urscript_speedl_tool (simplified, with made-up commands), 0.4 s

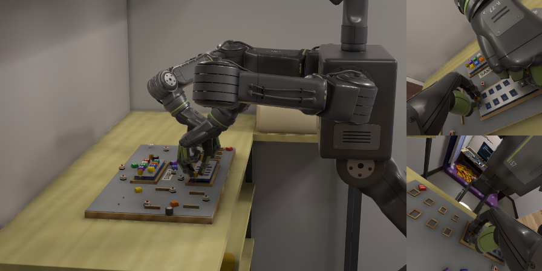R -3 527 1775, 0 100 0, 98 0 -18, 9, tips 16 36 123, 23 59 124, 6 60 123, -10 40 61, -21 39 55. L -20 526 1640, 0 100 0, 100 0 -8, 8, tips 15 -34 125, 24 -57 126, 6 -58 126, -10 -41 66, -21 -39 60. Base. Camera 581, 0 26 97, 100 0 0

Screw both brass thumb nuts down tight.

right: speedl(in_tool([0.001, 0.001, 0.002, -0.01, 0.01, 1.27]), a=5)
right: rq_move(255)
right: set_thumb([0.001, 0.003, -0.001])
right: set_index([0.000, -0.003, 0.001])
right: set_middle([0.000, -0.006, 0.000])
right: set_ring([0.000, 0.000, -0.004])
right: set_little([-0.001, -0.001, -0.004])
left: speedl(in_tool([-0.001, 0.000, 0.004, 0.00, 0.00, 1.25]), a=5)
left: rq_move(255)
left: set_thumb([0.001, -0.019, -0.006])
left: set_index([-0.003, 0.007, -0.003])
left: set_middle([0.000, 0.006, -0.004])
left: set_ring([0.000, 0.000, -0.006])
left: set_little([0.001, 0.000, -0.003])
set_base([0.000, 0.000, 0.000])
